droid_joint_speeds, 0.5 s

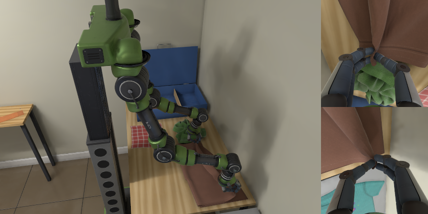R joints 11 13 68 -2 -92 -12, 575 -310 865, 49 0 -87, 87 1 49, 0, tips 0 -7 142, 12 7 144, -12 9 145. L joints -14 12 64 7 -105 14, 484 117 833, 19 0 -98, -98 0 -19, 0, tips 0 6 141, 12 -9 145, -12 -8 145. Torso joints 799. Base. Camera 77 -974 1963, 12 80 -59, 99 -16 -1

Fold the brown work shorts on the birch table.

[-0.02, 0.26, -0.59, 0.00, 0.33, 0.03, 1.00, 0.000, 0.000, 0.000, 0.000, 0.000, 0.000, 0.000, 0.000, 0.000, 0.01, 0.14, -0.30, 0.00, 0.10, -0.03, 1.00, 0.000, 0.000, 0.000, 0.000, 0.000, 0.000, 0.000, 0.000, 0.000, 0.000, 0.000, 0.000, 0.000]
